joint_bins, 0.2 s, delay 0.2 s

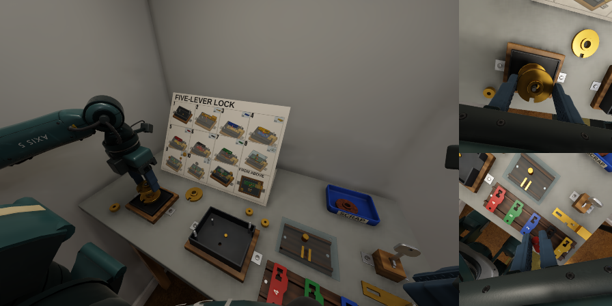R joints 119 56 -78 143 -60 90 -137, 253 -148 174, 14 14 -98, 74 -67 1, 12. L joints 93 97 -79 131 -80 96 -147, 297 376 85, 7 -6 -100, -4 -100 6, 55. Torso joints 315. Base. Head 24 34. Camera 110 36 401, 75 34 -56, 41 -91 0

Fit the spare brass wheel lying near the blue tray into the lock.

128 128 128 128 128 128 128 1 124 129 125 129 124 122 127 106 128 128 128 128 128 128
